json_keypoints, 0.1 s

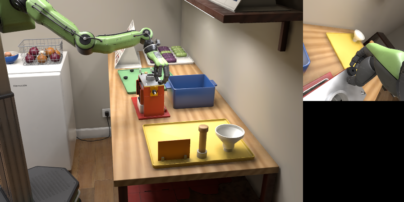R 484 -644 194, -9 -3 -100, 4 -100 3, 30, tips 15 24 124, 24 68 126, 6 69 125, -10 40 66. Base. Camera -498 -1822 763, 57 72 -40, 78 -62 -1
{"arm": {"points": [494.3, -640.4, 313.8, 482.8, -619.7, 193.6, 484.9, -669.2, 195.1], "thumb": [14.9, 24.3, 124.0], "index": [23.6, 68.4, 125.5], "middle": [5.9, 69.2, 125.3], "ring": [-9.9, 40.3, 65.8]}, "base": [0.0, 0.0, 0.000]}

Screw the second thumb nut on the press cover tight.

{"arm": {"points": [494.5, -640.2, 313.8, 483.1, -623.2, 193.6, 484.9, -665.6, 195.0], "thumb": [14.9, 27.7, 124.0], "index": [23.6, 63.5, 125.5], "middle": [5.9, 64.4, 125.3], "ring": [-9.9, 40.3, 65.9]}}
